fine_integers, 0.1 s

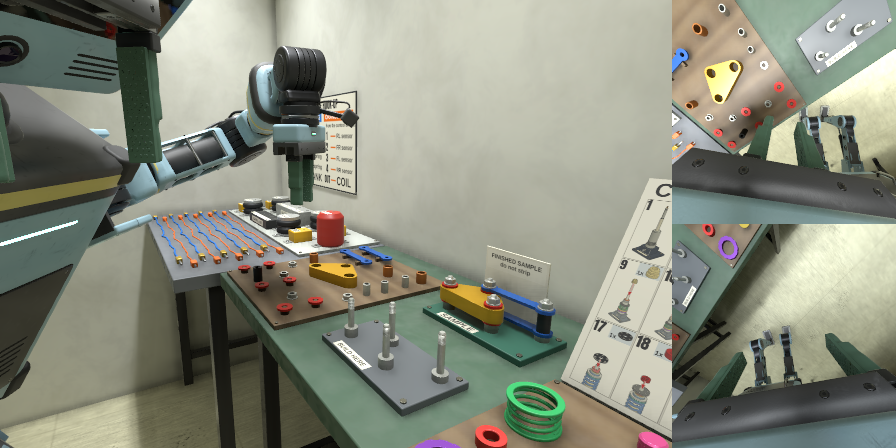R 398 -168 311, 0 0 -100, 0 -100 0, 110. L 432 309 212, -1 0 -100, -26 -96 0, 30. Base. Camera 558 -380 317, -9 97 -22, 100 9 -1
39799,-16845,31053,-31392,41,9,11000,43177,30923,21173,31095,-4192,-83,3020,0,0,0

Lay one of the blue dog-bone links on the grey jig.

39814,-16846,31064,-31397,49,9,11000,44582,36009,19473,30810,-5949,-87,3020,-10,7,0
